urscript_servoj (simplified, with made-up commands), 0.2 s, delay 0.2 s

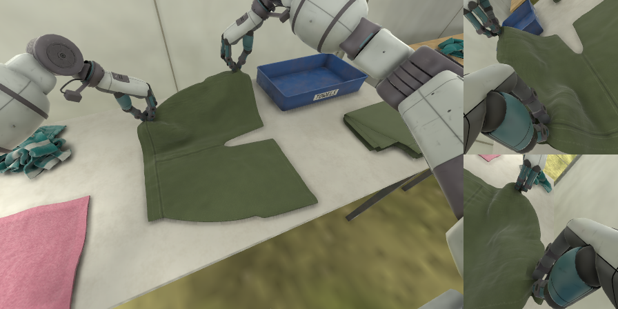R joints 105 46 -60 74 100 -78 -56, 866 -280 195, 12 -2 -99, 21 98 0, 0, tips 21 51 152, 29 68 154, 6 66 153. L joints 97 40 -62 94 89 -68 -36, 784 80 121, 11 1 -99, -17 98 -1, 0, tips 21 -53 151, 31 -70 155, 7 -62 152. Torso joints 391. Base. Head -20 52. Camera 221 -26 534, 58 -21 -78, -34 -94 0
right: servoj([1.8326, 0.7962, -1.0401, 1.2927, 1.7526, -1.3591, -0.9784])
right: rq_move(255)
right: set_thumb([0.021, 0.051, 0.152])
right: set_index([0.029, 0.068, 0.154])
right: set_middle([0.006, 0.066, 0.153])
left: servoj([1.7014, 0.6923, -1.0892, 1.6346, 1.5460, -1.1917, -0.6200])
left: rq_move(255)
left: set_thumb([0.021, -0.053, 0.151])
left: set_index([0.031, -0.070, 0.155])
left: set_middle([0.007, -0.062, 0.152])
set_torso([0.391])
set_base([0.000, 0.000, 0.0000])
set_head([-0.3501, 0.9010])

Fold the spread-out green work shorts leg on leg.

right: servoj([1.8231, 0.8975, -0.9965, 1.4886, 1.7670, -1.3611, -0.9050])
right: set_thumb([0.024, 0.070, 0.144])
right: set_index([0.029, 0.054, 0.148])
right: set_middle([0.006, 0.063, 0.151])
left: servoj([1.7020, 0.7408, -1.0730, 1.7574, 1.5228, -1.1923, -0.5659])
left: set_thumb([0.024, -0.072, 0.143])
left: set_index([0.030, -0.053, 0.148])
left: set_middle([0.006, -0.061, 0.151])
set_base([0.000, 0.000, -0.0001])
